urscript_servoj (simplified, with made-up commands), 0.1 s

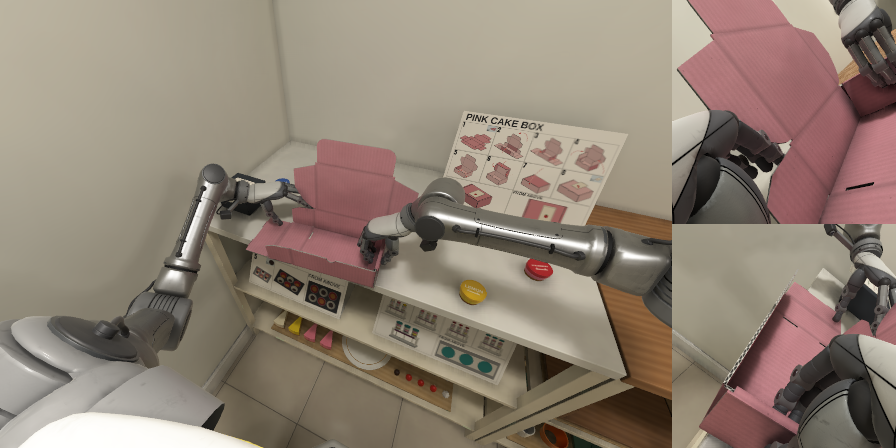R joints 77 29 -80 100 85 -47 -9, 563 118 907, 0 -2 -100, -5 100 -2, 15, tips 16 35 134, 25 65 134, 7 67 134, -11 67 131. L joints 16 35 20 94 88 -81 -50, 624 403 907, 29 -43 -85, -54 67 -52, 99, tips 9 5 133, 25 -108 136, 7 -113 135, -11 -113 131. Torso joints 731. Base. Head 25 43. Camera 127 35 1435, 66 30 -69, 42 -91 0
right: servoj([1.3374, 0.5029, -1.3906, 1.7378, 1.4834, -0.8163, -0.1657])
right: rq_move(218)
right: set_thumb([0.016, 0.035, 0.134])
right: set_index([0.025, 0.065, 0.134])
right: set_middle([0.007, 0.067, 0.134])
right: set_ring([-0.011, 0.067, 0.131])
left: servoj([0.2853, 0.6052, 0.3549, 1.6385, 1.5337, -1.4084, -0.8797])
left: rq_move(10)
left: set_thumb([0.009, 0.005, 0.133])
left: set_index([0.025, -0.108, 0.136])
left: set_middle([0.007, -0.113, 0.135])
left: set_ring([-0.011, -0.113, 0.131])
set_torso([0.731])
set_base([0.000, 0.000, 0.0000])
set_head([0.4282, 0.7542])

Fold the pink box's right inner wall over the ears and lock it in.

right: servoj([1.2966, 0.5381, -1.3685, 1.7565, 1.5099, -0.7227, -0.2236])
right: rq_move(255)
right: set_thumb([0.020, 0.067, 0.120])
right: set_index([0.022, 0.051, 0.130])
right: set_middle([0.006, 0.061, 0.132])
right: set_ring([-0.011, 0.063, 0.130])
left: servoj([0.2834, 0.5868, 0.3645, 1.6144, 1.5531, -1.4011, -0.9116])
left: rq_move(9)
left: set_thumb([0.010, 0.007, 0.133])
left: set_index([0.025, -0.107, 0.136])
set_torso([0.728])
set_base([0.000, 0.000, 0.0001])
set_head([0.4260, 0.7545])
